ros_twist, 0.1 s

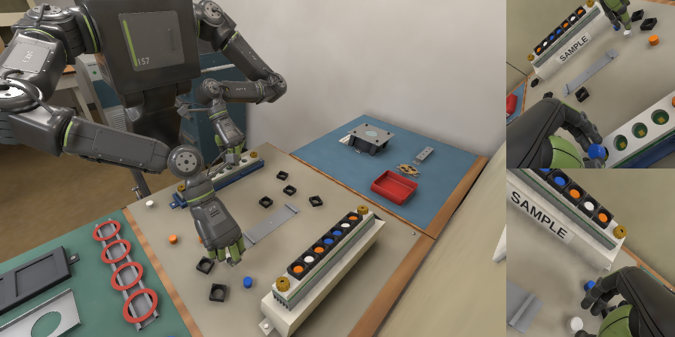R 598 -125 45, 0 0 -100, 100 -1 0, 25, tips 15 27 124, 24 67 125, 6 67 125, -10 40 66, -21 39 59. L 347 61 67, 0 0 -100, -100 0 0, 12, tips 15 -32 124, 24 -60 125, 6 -59 125, -10 -42 56, -22 -42 51. Base. Camera 870 -289 520, -60 52 -61, 65 76 1

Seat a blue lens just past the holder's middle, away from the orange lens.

right_twist: {linear: {x: 0.000, y: 0.000, z: 0.000}, angular: {x: 0.00, y: 0.00, z: 0.00}}
right_gripper: {position: 0.025}
right_thumb: {thumb_x: 0.000, thumb_y: 0.000, thumb_z: 0.000}
right_index: {index_x: 0.000, index_y: 0.000, index_z: 0.000}
right_middle: {middle_x: 0.000, middle_y: 0.000, middle_z: 0.000}
right_ring: {ring_x: 0.000, ring_y: 0.000, ring_z: 0.000}
right_little: {little_x: 0.000, little_y: 0.000, little_z: 0.000}
left_twist: {linear: {x: 0.007, y: -0.002, z: -0.038}, angular: {x: 0.00, y: 0.00, z: 0.00}}
left_gripper: {position: 0.000}
left_thumb: {thumb_x: 0.000, thumb_y: 0.000, thumb_z: 0.000}
left_index: {index_x: 0.000, index_y: 0.000, index_z: 0.000}
left_middle: {middle_x: 0.000, middle_y: 0.000, middle_z: 0.000}
left_ring: {ring_x: 0.000, ring_y: 0.000, ring_z: 0.000}
left_little: {little_x: 0.000, little_y: 0.000, little_z: 0.000}
cmd_vel: {linear: {x: 0.000, y: 0.000}, angular: {z: 0.00}}
